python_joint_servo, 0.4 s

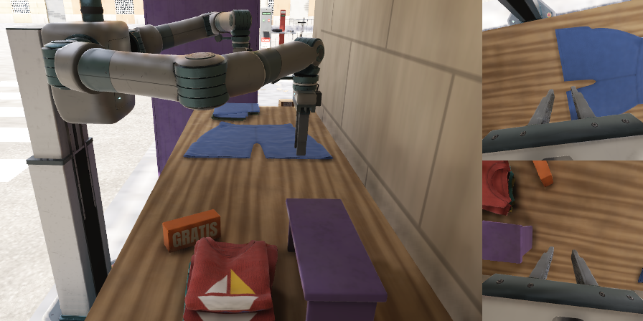R joints 90 34 -84 85 -90 96 -128, 683 -207 231, 0 0 -100, 0 100 0, 46. L joints 104 54 -91 123 102 -94 69, 495 263 292, 0 0 -100, 0 100 0, 43. Torso joints 740. Base. Camera 555 -1183 593, -3 92 -38, 100 4 1
right.servo_j([1.573, 0.589, -1.472, 1.490, -1.579, 1.667, -2.239])
right.gripper.move(0.046)
left.servo_j([1.817, 0.939, -1.594, 2.147, 1.782, -1.634, 1.209])
left.gripper.move(0.043)
torso.move(0.740)
base.move(0.000, 0.000, 0.000)

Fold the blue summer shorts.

left.servo_j([1.817, 0.938, -1.594, 2.147, 1.782, -1.634, 1.210])
base.move(0.023, 0.127, -0.002)
